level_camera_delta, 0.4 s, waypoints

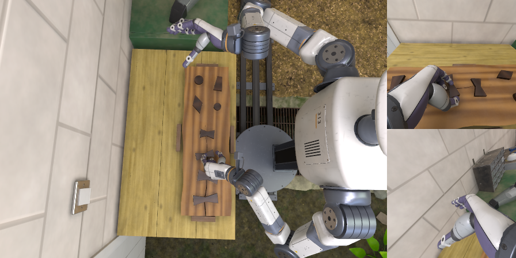R -39 694 367, -83 45 -34, -38 -1 92, 96, tips 15 -12 123, 21 106 124, 4 106 125, -13 107 122, -28 104 102. L 79 1042 77, -6 80 60, 98 -8 20, 20, tips 15 -22 124, 16 -71 125, 7 -44 74, -10 -40 66, -21 -39 60. Base. Camera 1974, 1 98 17, 100 -1 0

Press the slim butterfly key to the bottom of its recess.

L503509501500500500501t500500500i500500500m500500500r499500500l500500499 B500500500
